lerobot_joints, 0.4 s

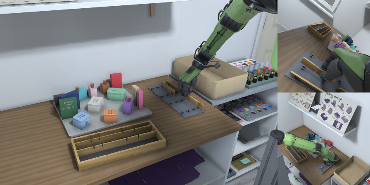R joints -57 51 37 58 45, -40 -595 60, 0 0 -100, 99 12 0, 0, tips 14 40 125, 21 55 126, 4 55 127, -10 40 66. Torso joints 863. Base. Camera 605 319 662, -34 -81 -48, -93 38 2
{"j1.pos": -56.7, "j2.pos": 50.8, "j3.pos": 37.2, "j4.pos": 58.1, "j5.pos": 45.4, "grip.pos": 0, "thumb_x.pos": 14.4, "thumb_y.pos": 39.9, "thumb_z.pos": 124.8, "index_x.pos": 21.0, "index_y.pos": 55.3, "index_z.pos": 126.1, "middle_x.pos": 3.6, "middle_y.pos": 55.1, "middle_z.pos": 126.6, "ring_x.pos": -10.4, "ring_y.pos": 40.1, "ring_z.pos": 66.0, "t1.pos": 863.1, "forward.pos": 0.0, "left.pos": 0.0, "turn_left.pos": 0.0}

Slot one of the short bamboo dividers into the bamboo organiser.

{"j1.pos": -57.1, "j2.pos": 51.5, "j3.pos": 38.6, "j4.pos": 57.3, "j5.pos": 45.4, "grip.pos": 0, "thumb_x.pos": 14.1, "thumb_y.pos": 46.1, "thumb_z.pos": 122.8, "index_x.pos": 21.1, "index_y.pos": 51.5, "index_z.pos": 125.6, "middle_x.pos": 3.8, "middle_y.pos": 52.1, "middle_z.pos": 125.4, "ring_x.pos": -10.4, "ring_y.pos": 40.1, "ring_z.pos": 65.9, "t1.pos": 862.9, "forward.pos": 0.3, "left.pos": 0.0, "turn_left.pos": 0.0}
